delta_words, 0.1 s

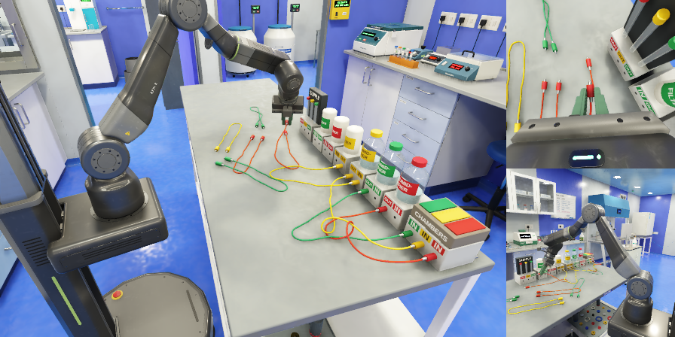R 124 447 1059, 5 88 47, 99 0 -12, 13. Base. Camera 547, -1 53 85, 100 2 0

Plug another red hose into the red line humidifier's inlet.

R right 20 near 57 cw 8 close 13 B500500500
